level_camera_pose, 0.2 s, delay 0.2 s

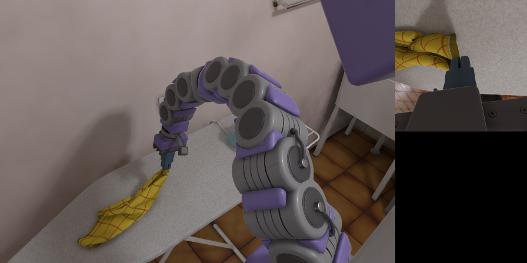R -94 779 667, -19 97 -14, 79 23 57, 2. Base. Camera 1782, 1 68 73, 100 -1 0
R477695417481597486579523557002 B500500500

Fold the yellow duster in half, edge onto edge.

R493710428471593479576536555002
